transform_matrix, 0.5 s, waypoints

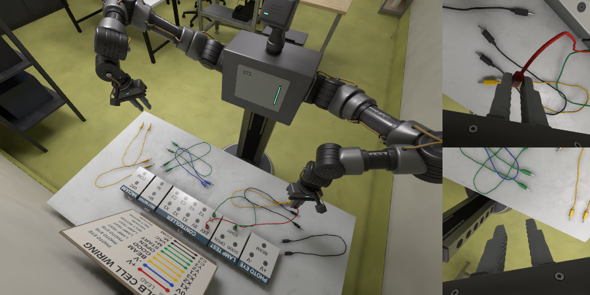R 405 -395 333, -18 21 -96, 50 -82 -27, 26. L 439 314 167, 20 3 -98, 42 -90 6, 13. Base. Camera 787 137 946, -49 -22 -84, -45 89 3
right matrix: 0.847 0.498 -0.185 0.405 0.529 -0.823 0.207 -0.395 -0.049 -0.273 -0.961 0.333; gripper: 0.026
left matrix: 0.885 0.422 0.199 0.439 0.425 -0.905 0.030 0.314 0.193 0.058 -0.979 0.167; gripper: 0.013
base: 0.000 0.000 0.000

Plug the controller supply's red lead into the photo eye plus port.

right matrix: 0.847 0.497 -0.185 0.406 0.529 -0.823 0.208 -0.396 -0.049 -0.274 -0.960 0.332
left matrix: 0.690 0.395 0.607 0.608 0.300 -0.919 0.257 0.305 0.659 0.004 -0.752 0.159; gripper: 0.000
